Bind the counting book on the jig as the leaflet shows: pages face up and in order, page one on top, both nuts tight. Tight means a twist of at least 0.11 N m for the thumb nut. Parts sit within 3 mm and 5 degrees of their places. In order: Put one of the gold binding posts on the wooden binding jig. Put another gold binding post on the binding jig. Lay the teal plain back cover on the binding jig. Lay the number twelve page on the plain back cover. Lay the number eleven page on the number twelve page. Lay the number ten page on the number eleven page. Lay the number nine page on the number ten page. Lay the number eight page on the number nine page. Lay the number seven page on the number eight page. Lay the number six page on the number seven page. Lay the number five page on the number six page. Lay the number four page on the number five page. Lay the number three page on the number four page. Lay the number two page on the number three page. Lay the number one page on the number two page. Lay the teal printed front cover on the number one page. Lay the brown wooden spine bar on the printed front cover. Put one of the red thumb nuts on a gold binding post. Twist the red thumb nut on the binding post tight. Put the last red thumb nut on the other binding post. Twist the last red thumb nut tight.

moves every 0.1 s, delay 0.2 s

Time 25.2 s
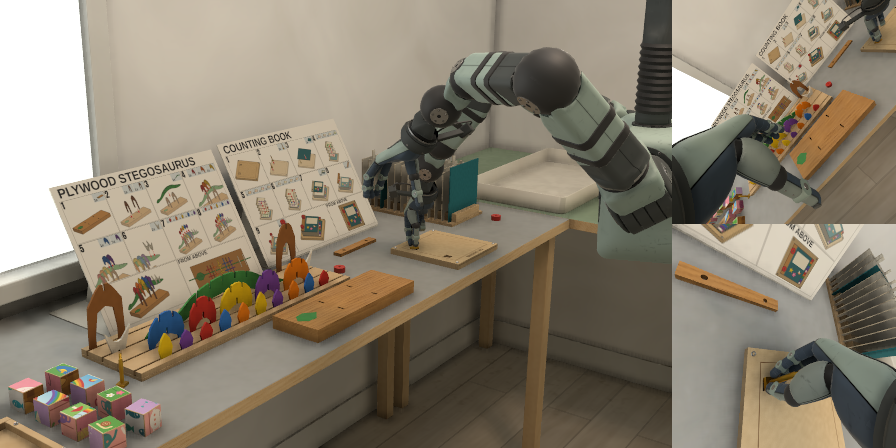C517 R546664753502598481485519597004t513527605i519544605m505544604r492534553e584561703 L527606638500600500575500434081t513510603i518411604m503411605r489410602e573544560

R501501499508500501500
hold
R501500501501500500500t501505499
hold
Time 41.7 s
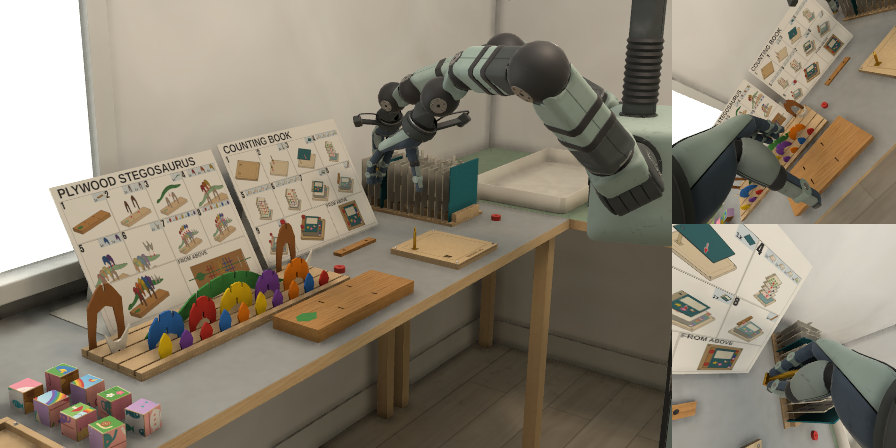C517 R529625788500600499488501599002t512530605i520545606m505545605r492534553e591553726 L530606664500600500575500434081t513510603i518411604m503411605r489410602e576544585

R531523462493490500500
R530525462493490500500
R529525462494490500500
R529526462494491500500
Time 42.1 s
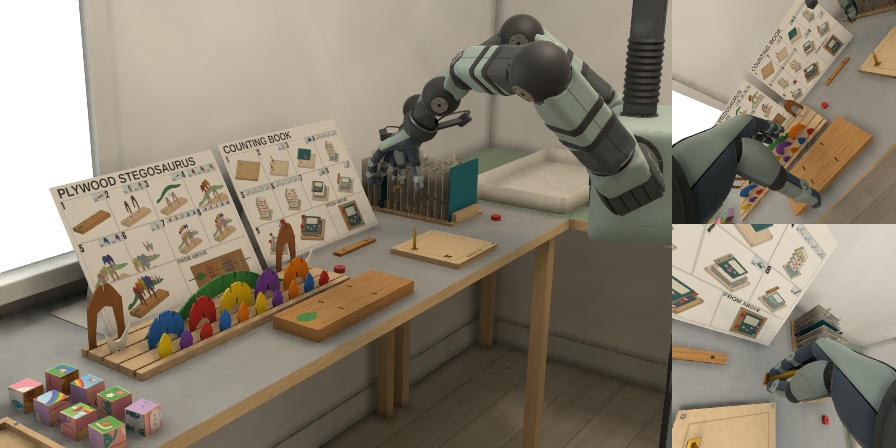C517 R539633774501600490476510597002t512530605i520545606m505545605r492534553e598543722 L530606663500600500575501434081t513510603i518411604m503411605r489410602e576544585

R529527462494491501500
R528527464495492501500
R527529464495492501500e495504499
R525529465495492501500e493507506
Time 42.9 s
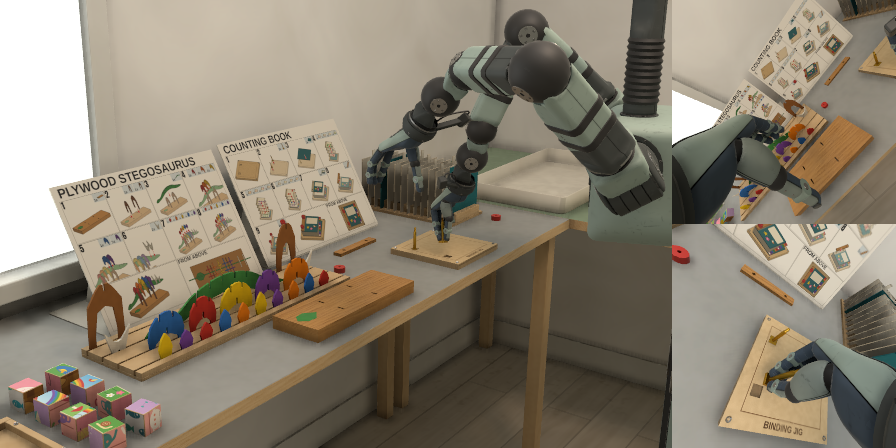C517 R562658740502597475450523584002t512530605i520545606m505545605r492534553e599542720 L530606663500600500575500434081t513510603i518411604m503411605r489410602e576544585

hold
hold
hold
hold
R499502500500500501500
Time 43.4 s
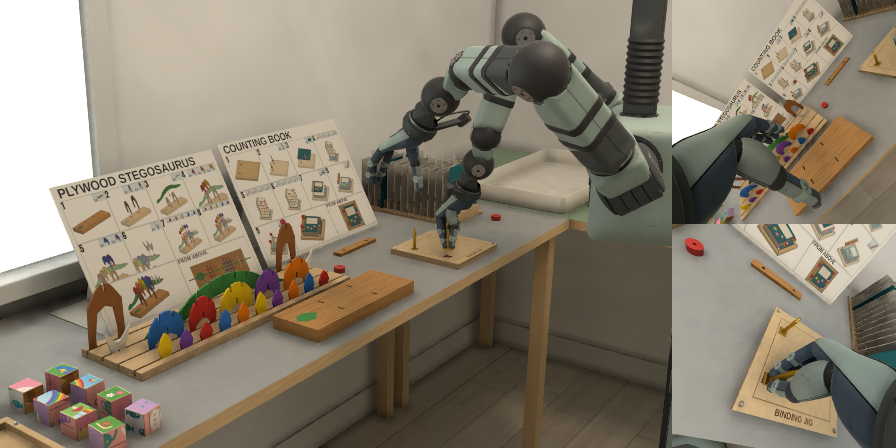C517 R564661738503596473449524582002t512530605i520545606m505545605r492534553e598543720 L530606663500600500575500434081t513510603i518411604m503411605r489410602e576544585

R498505501499500501500
R499506501
R500504500
R501503500
R501503500
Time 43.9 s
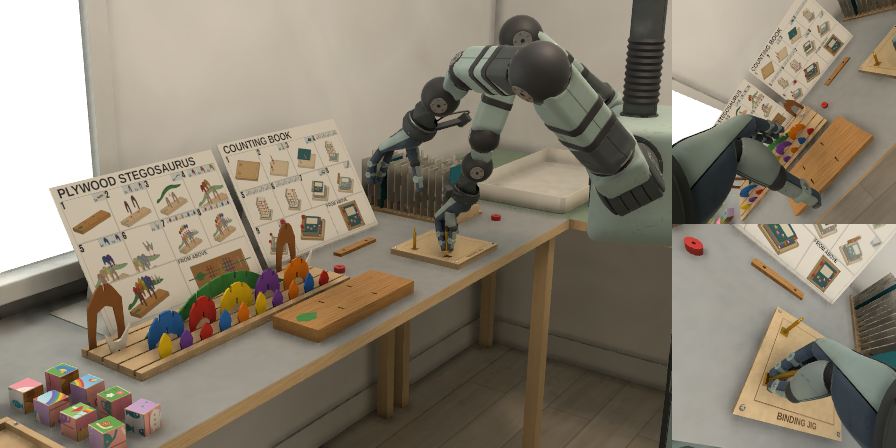C517 R563663738502596472449525582002t512530605i520545606m505545605r492534553e597545721 L530606663500600500575500434081t513510603i518411604m503411605r489410602e576544585

R501502502
R500500504
R500500504501500500500
R501501504503500501500
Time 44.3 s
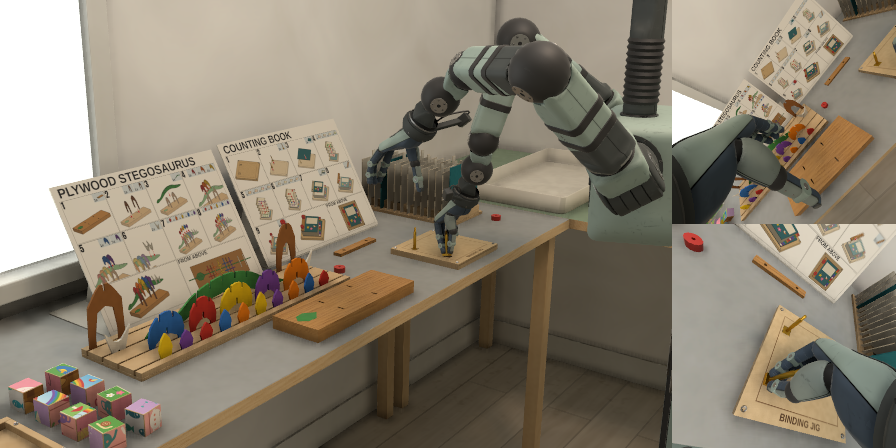C517 R563664738502596472449525582002t512530605i520545606m505545605r492534553e596546721 L530606663500600500575500434081t513510603i518411604m503411605r489410602e576544585

R501501502507500501500e496505491
R501501499511500501500e494507486
R501502497513500502500e492510482
R501502496514500502500e491513481
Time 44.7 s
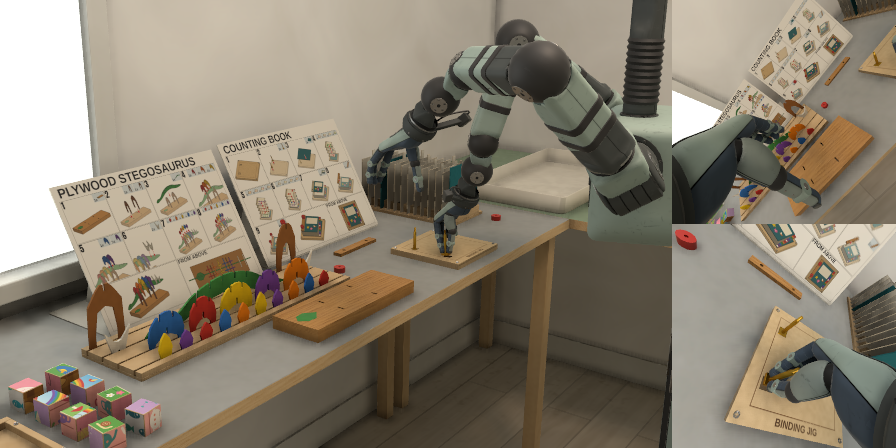C517 R563664740501597478448520583002t512530605i520545606m505545605r492534553e595547720 L530606663500600500575500434081t513510603i518411604m503411605r489410602e576544585

R502503496513500502500e491514482
R502504495510500501500e492514487
R502503496e495508500
R502503496499500500500e497503510
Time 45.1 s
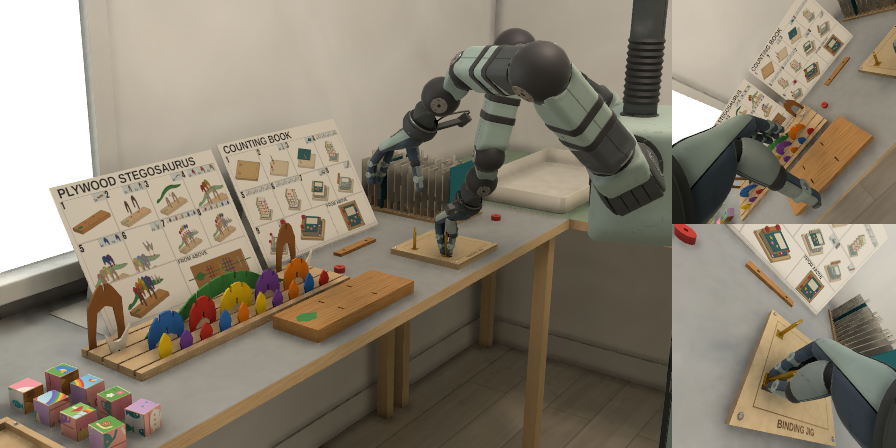C517 R563665739499600498448501586002t512530605i520544606m505545605r492534553e592551712 L530606663500600500575501434081t513510603i518411604m503411605r489410602e576544585

R502503497497500500500
hold
hold
R501499497498499499500
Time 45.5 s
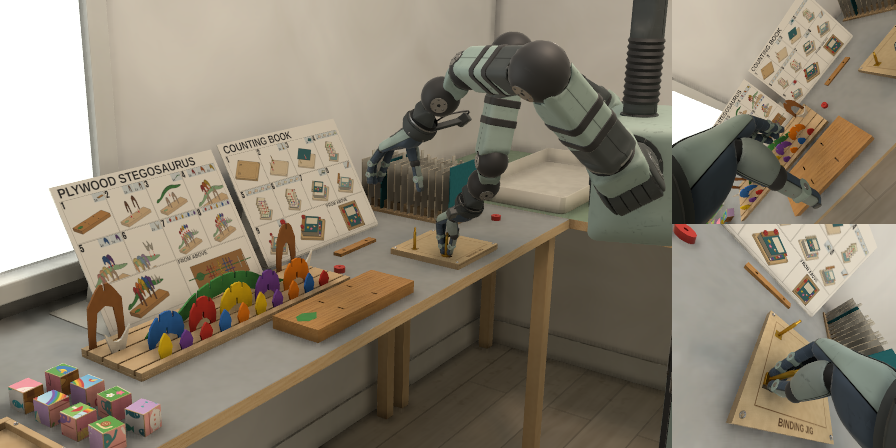C517 R563665738498600501449498586002t512531605i520545606m505545606r492534553e591552713 L530606664500600500575500434081t513510603i518411604m503411605r489410602e576544585

R501495498497499499500e504493514
R501494499493500499500e507490525
R501495500489500499500
R501495501487500498500i499495498
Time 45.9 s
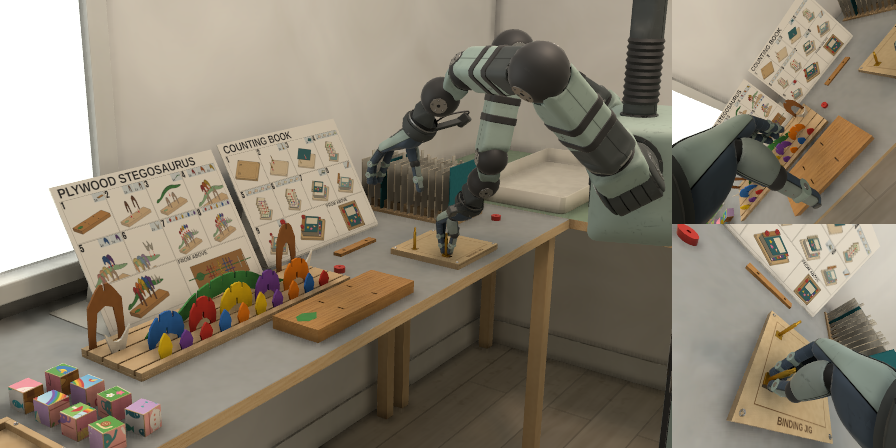C517 R563664738499600499448500586002t512531605i520546606m505546606r492534553e592551716 L530606663500600500575500434081t513510603i518411604m503411605r489410602e576544585

R501495502486500498500t500502499i500498499
R500496502488500499500i500499500m500499500
R501497501492500499500
R500498500496500500500t500501500
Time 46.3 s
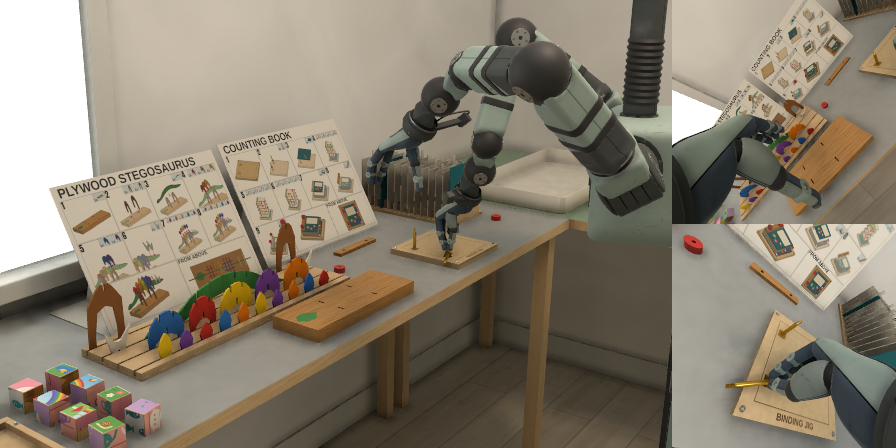C517 R563662737501598481448517584000t513533604i519542605m505544605r492534553e597546730 L530606663500600500575501434081t513510603i518411604m503411605r489410602e576544585

hold
hold
Rt500502500
R502499500
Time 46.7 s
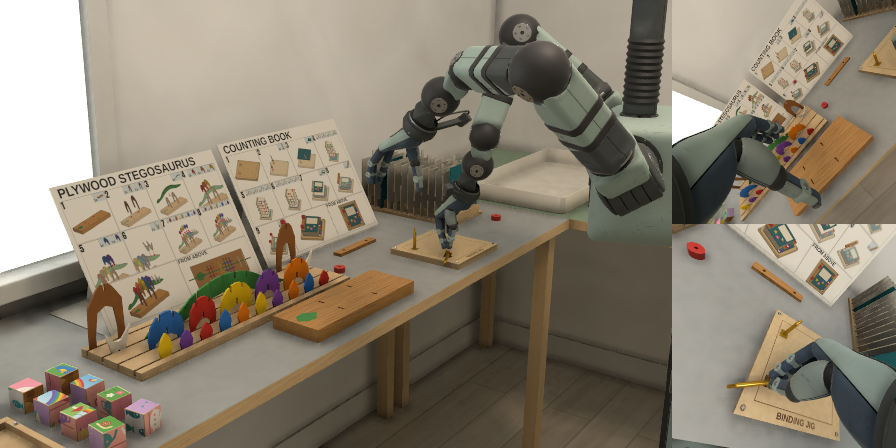C517 R563661737502596473448524582000t512533604i520542605m505544605r492534553e600545736 L530606663500600500575500434081t513510603i518411604m503411605r489410602e576544585

R502493500502498500500
R501488500505496499500i500498499m500499499
R502491499510493499500
R502497497513489499500m500499500
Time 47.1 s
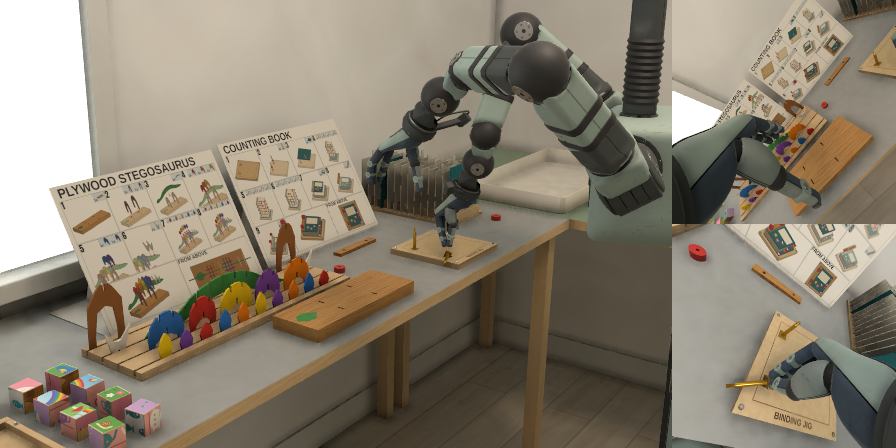C517 R563659738502597475447522582000t512534605i520542605m505544605r492534553e600544735 L530606664500600500575500434081t513510603i518411604m503411605r489410602e576544585

R501501497513487498500
R501502498512486498500
R501502499511485498500
R501502499510485497500
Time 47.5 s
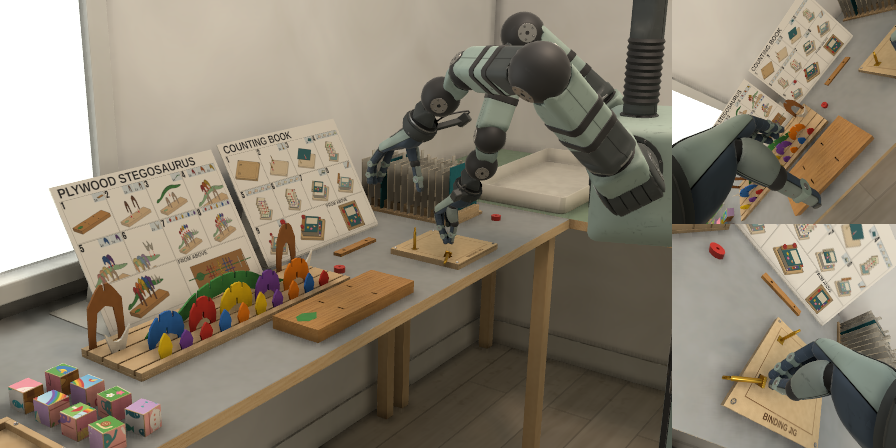C517 R564658737508600494434509575000t512534605i520541605m505543605r492534553e599543725 L530606663500600500575500434081t513510603i518411604m503411605r489410602e576544585

R501502498510485496500e494506488
R500502497511485496500e493508496
R500501497511485495500e493508499
R500501497511486495500e493509500
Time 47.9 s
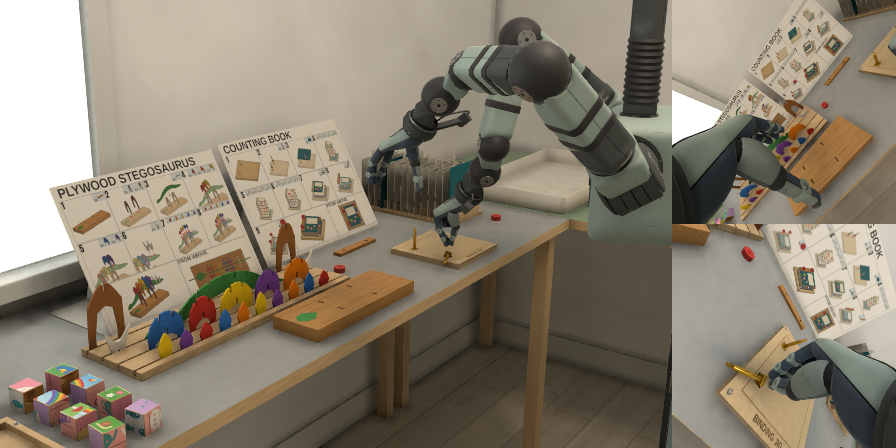C517 R564659737512599510421503561000t512534605i520541605m505543605r492534553e596545718 L530606663500600500575500434081t513510603i518411604m503411605r489410602e576544585

R500502497512487495500e491512501
R499502496513488495500e489515500
R499501495514490495500e488517496
R500501494515491495500e488520492
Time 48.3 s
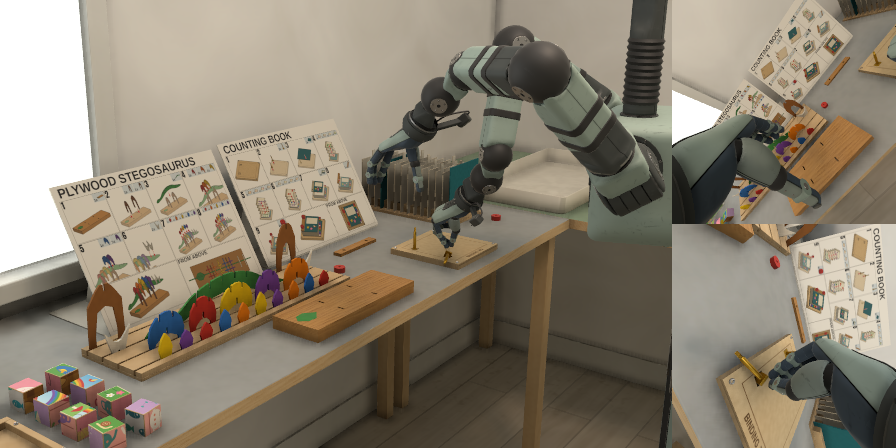C517 R563660736516593533409501541000t512534605i520541605m505543605r492534553e593549717 L530606663500600500575500434081t513510603i518411604m503411605r489410602e576544585

R500501495512493496500e490517494
R500501497509495498500e491515497
hold
hold
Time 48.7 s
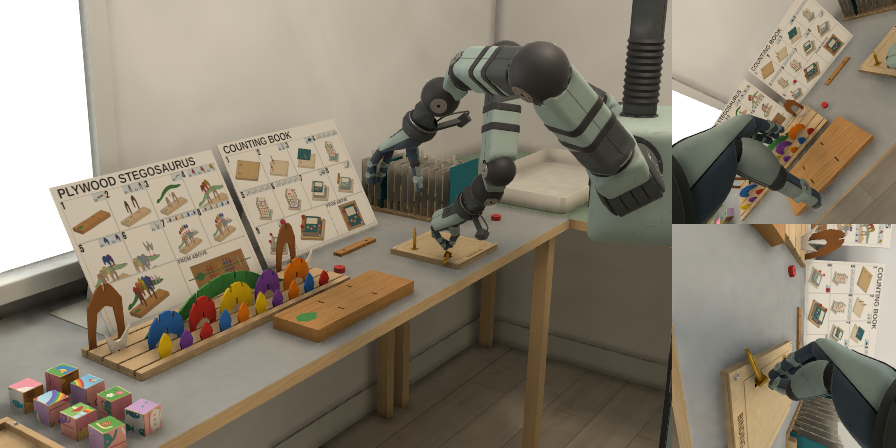C517 R563660734517583552405501530000t512534605i520541605m505543605r492534553e588557715 L530606663500600500575501434081t513510603i518411604m503411605r489410602e576544585

R501500500500500500500
hold
Ri500499500
Rt500497501i501506502m500497497
Rt500483503i501520504m499491487
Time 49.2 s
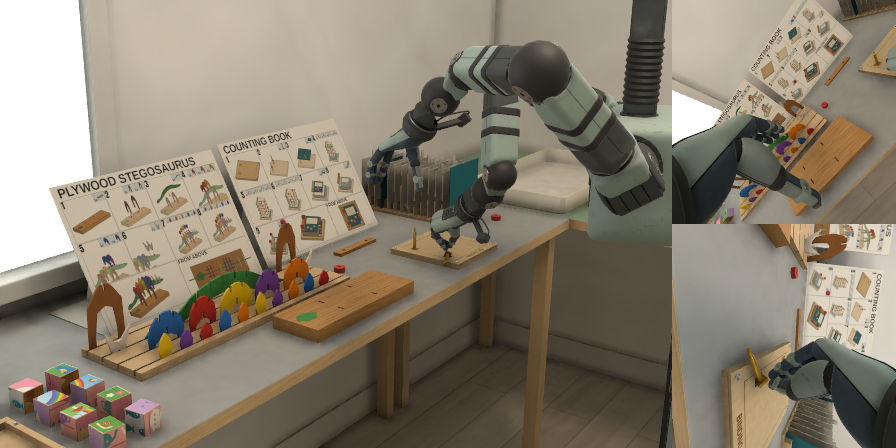C517 R563660734517582555404500529000t512534605i520541605m505543605r492534553e587559714 L530606663500600500575500434081t513510603i518411604m503411605r489410602e576544585

Rt499468501i498533502m499489472r500500501
Rt500463498i494537498m500496466r500500502
Rt501472496i492528495m501503473
Rt501484497i494516496
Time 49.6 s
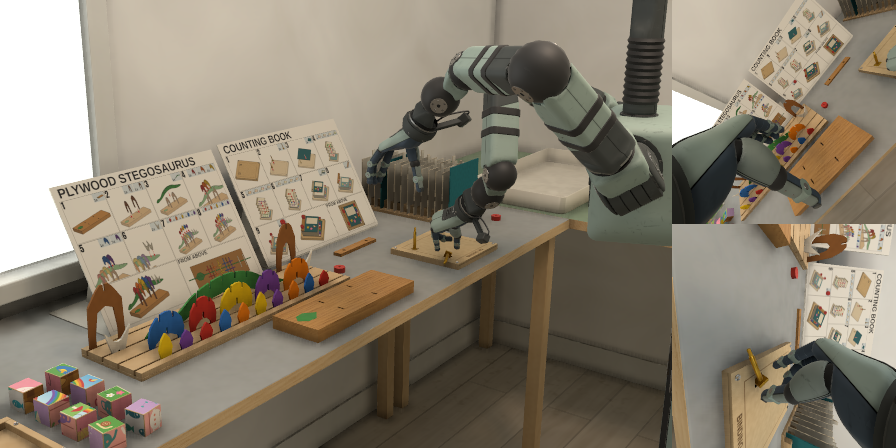C517 R563660734517582555404500529025t512512607i520567609m504532583r492534554e587559714 L530606663500600500575500434081t513510603i518411604m503411605r489410602e576544585

Rr500500501
Rt500497499
Rt500502500i499498500
Rt500505501i500494501
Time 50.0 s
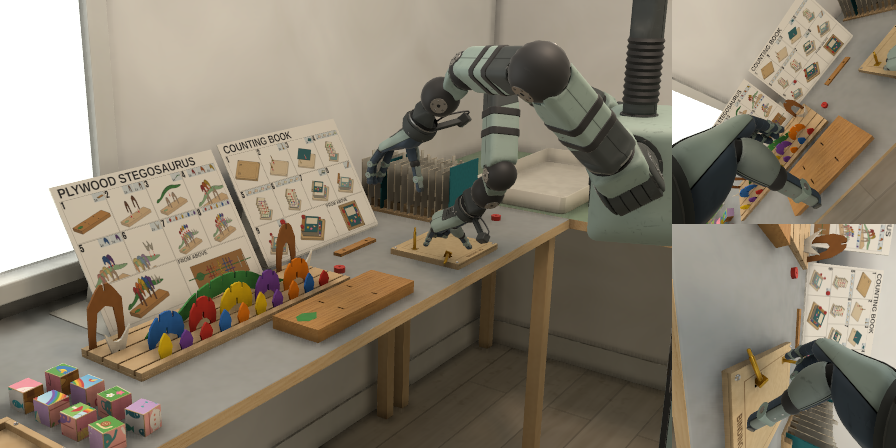C517 R563660734517582555404500529059t513490604i513588604m505536563r492534555e587559714 L530606663500600500575500434081t513510603i518411604m503411605r489410602e576544585

Rt500508500i500492499
Rt500509495i500491494
Rt500511490i500490490
Rt500511488i500491489
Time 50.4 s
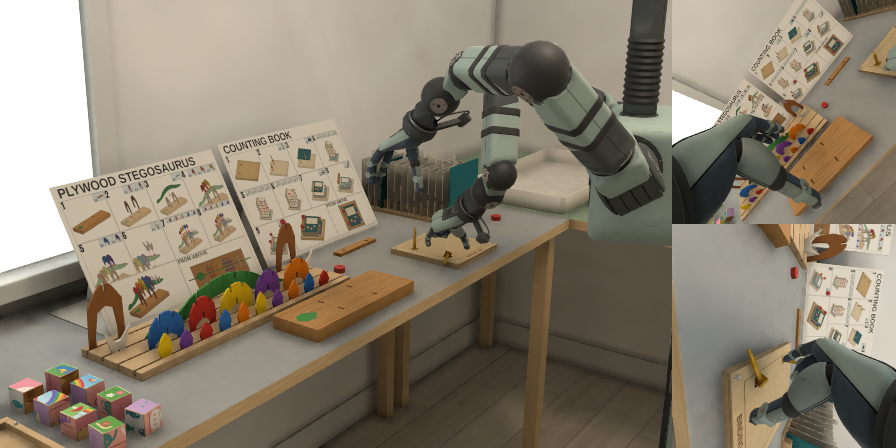C517 R563660734517582555404500529049t513497604i513580604m505536563r492534556e587559714 L530606663500600500575500434081t513510603i518411604m503411605r489410602e576544585

Rt500510491i500491493
Rt501510495i501491496
Rt501510498i501490499
Rt501510499i501491499
